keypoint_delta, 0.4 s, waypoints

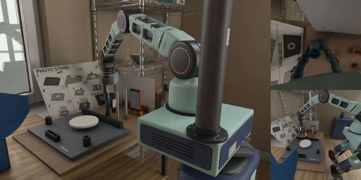R -146 399 1224, 4 99 16, 94 2 -35, 49. Base. Camera 1189, 0 26 97, 100 1 0

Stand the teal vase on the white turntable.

R487453489508500496490500502 B500500500
